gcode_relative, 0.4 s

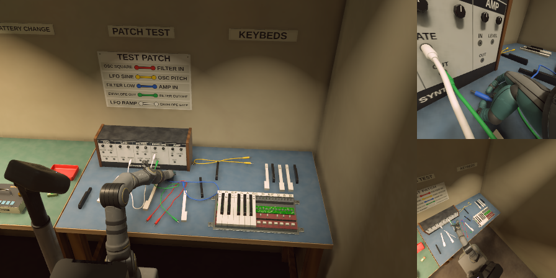R 609 -70 -1, 56 25 -79, 40 -91 0, 10, tips 14 23 90, 14 56 92, 5 36 63. Base. Camera -794 -384 1244, 81 6 -58, 7 -100 0

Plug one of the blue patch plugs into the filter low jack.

G91 G1 X0.5 Y-0.3 Z-1.3 A0.0 B0.0 C0.0 S1.7
M100 (thumb) -0.1 5.4 0.4
M100 (index) 1.5 -8.3 0.7
